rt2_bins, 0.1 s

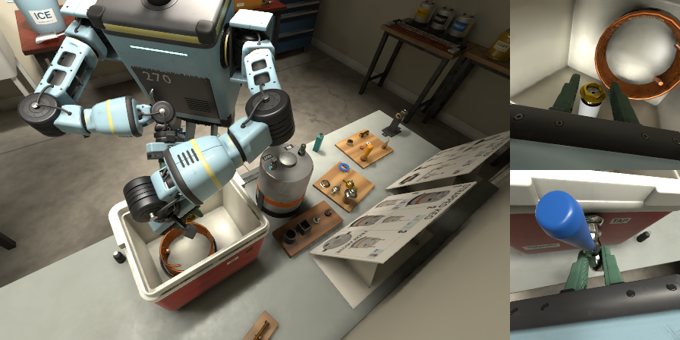R 387 79 915, 69 26 -67, 63 -67 39, 21. L 501 189 923, -35 18 -92, 67 -64 -38, 45. Base. Camera 807 392 1542, -64 -8 -76, -19 98 6

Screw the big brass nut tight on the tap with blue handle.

0 128 128 128 131 131 128 255 128 128 128 124 125 128 209 128 128 128
